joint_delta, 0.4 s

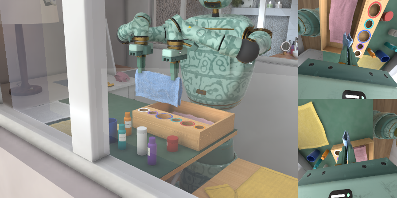R joints 95 28 -74 96 140 -134 27, 482 -117 226, 0 0 -100, -100 -1 0, 6. L joints 93 20 -72 91 139 -136 32, 481 72 224, -1 0 -100, 100 -1 -1, 4. Torso joints 347. Base. Camera 1484 832 517, -71 -64 -30, -67 74 1

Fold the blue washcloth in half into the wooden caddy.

R500499499499500500500501 L500501500501500500500496 B500509500
